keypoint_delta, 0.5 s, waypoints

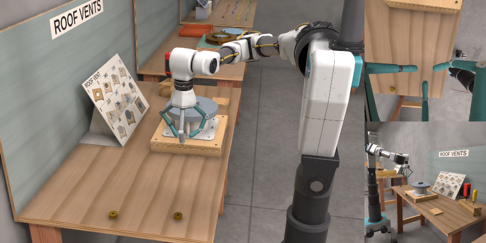R 6 691 1257, 0 100 0, 82 0 -58, 41, tips 0 -27 167, 23 13 167, -24 13 167. Base. Camera 850, 0 43 90, 100 0 0

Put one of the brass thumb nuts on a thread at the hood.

R484607329484500467516500533t500500500i500500500m500500500 B500500500
